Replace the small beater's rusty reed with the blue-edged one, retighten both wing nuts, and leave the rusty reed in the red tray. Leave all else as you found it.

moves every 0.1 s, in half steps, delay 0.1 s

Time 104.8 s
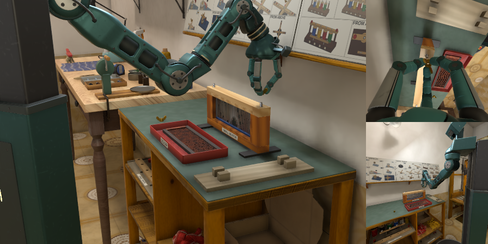C516 R555567554500600500400500496012t500488652i514508652m487507652e491553536

R501506501i487494493m513497494
R501518504i487494493m513497494
R501526504i487494493m513497494
R501524504i487494493m513497494
R501520501i487494493m513497494
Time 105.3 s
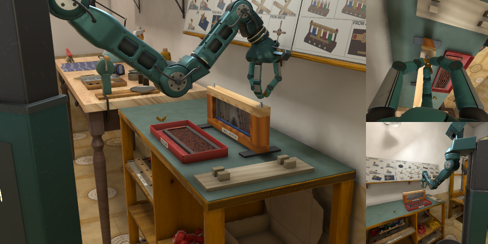C516 R555571555500600500400500496012t500488652i514508652m487507652e489555535

R500516500i487494493m513497494
R499514499i487494493m513497494
R500512500i487494493m513497494
R500510500i487494493m513497494
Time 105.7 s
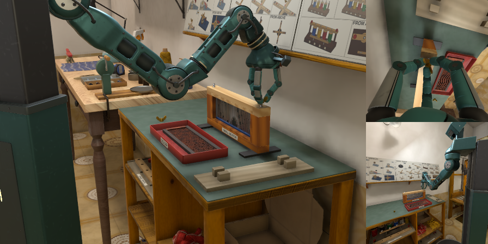C516 R555575555500600500400500496011t500488652i514508652m487507652e488556535

Ri486494493m513497494
Ri486494493m513497494
Ri486494493m513497494
Ri486494493m513497494
Rt500503499i493497497m507498497
Rt500500501i499500500m501500500
Rt500499500i501500500m499500500
Rt500498500i501501500m498501500
Rt500498499i502501499
Rt500497500m497502500
